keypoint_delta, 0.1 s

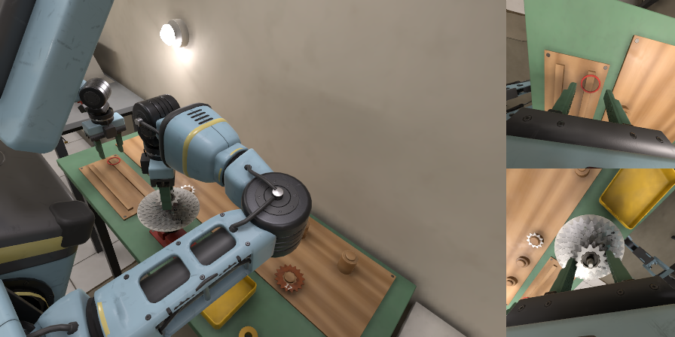R -155 494 494, 1 100 -4, 17 -4 -98, 56. L -417 602 789, 1 100 0, 69 -1 72, 52. Base. Camera 652, 6 62 78, 100 -10 0

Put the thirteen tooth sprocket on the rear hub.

R501502497501498492496502518 L500500500 B500500500
